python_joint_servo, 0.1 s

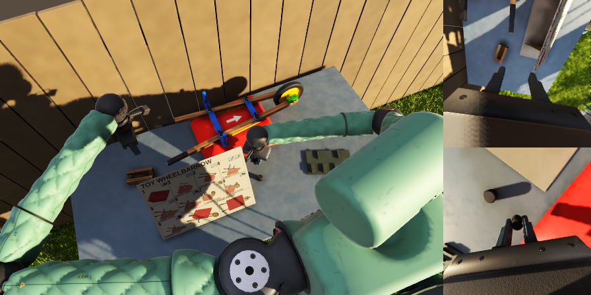R joints 47 30 -79 111 -129 91 121, 579 2 49, 0 0 -100, 70 71 0, 22. L joints 93 76 -91 120 91 -91 -45, 631 441 402, 0 0 -100, -100 -2 0, 50. Torso joints 793. Base. Camera -5 283 1303, 49 -11 -87, -35 -93 -8
right.servo_j([0.814, 0.525, -1.384, 1.936, -2.258, 1.585, 2.116])
right.gripper.move(0.022)
left.servo_j([1.619, 1.327, -1.597, 2.097, 1.587, -1.580, -0.777])
left.gripper.move(0.050)
torso.move(0.793)
base.move(0.000, 0.000, 0.000)

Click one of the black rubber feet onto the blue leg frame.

right.servo_j([0.868, 0.530, -1.349, 2.004, -2.187, 1.661, 2.149])
right.gripper.move(0.020)
